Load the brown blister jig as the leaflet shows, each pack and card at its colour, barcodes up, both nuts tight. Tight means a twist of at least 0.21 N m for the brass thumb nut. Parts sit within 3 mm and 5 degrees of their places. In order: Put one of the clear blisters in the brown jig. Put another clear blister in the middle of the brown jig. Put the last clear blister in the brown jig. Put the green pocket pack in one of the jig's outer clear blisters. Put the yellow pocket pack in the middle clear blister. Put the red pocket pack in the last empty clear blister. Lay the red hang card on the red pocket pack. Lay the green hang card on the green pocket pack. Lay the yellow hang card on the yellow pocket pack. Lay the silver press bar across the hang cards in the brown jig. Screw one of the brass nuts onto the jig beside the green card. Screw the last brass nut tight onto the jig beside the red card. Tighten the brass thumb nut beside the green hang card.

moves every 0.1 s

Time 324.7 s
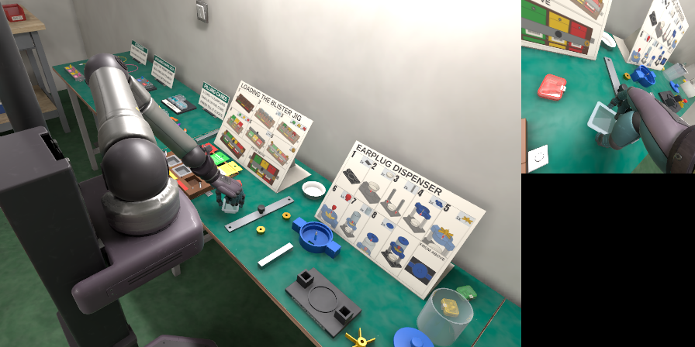C538 R483717474500600500600500495035t515513625i515584625m506544574r490541566l478539559e410592452

Rl501500499
Rt500501499m500500498r500500498
Ri500498500
hold
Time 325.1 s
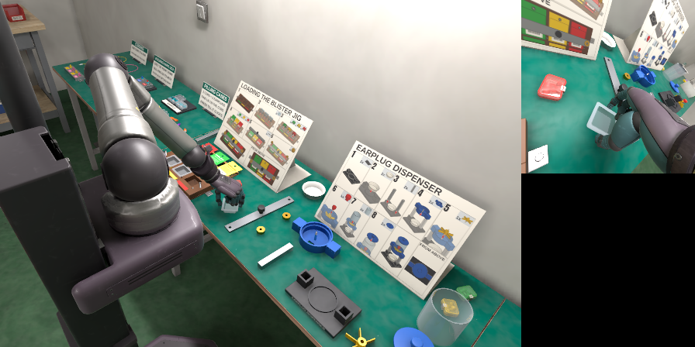C538 R483717474500600500600500495037t515511624i515583625m506544572r490541564l479539558e410592452

Ri500497500
hold
Rt500502500i500498500
R500498499
R500492499
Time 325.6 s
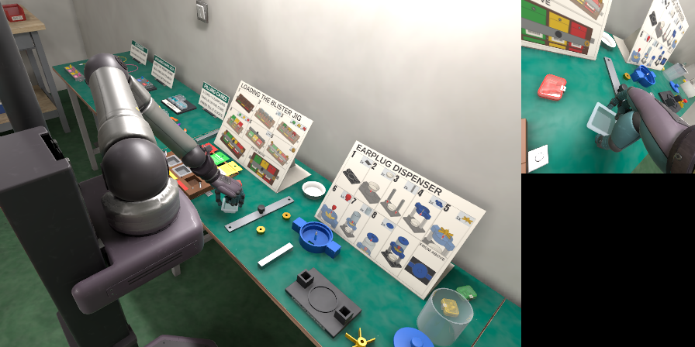C538 R483716474500600500600500495036t515511624i515582625m506544572r490541564l479539558e410592452

R499483500500499500500
R493472504500494500500
R485465509500489500500
R473465519500483500500
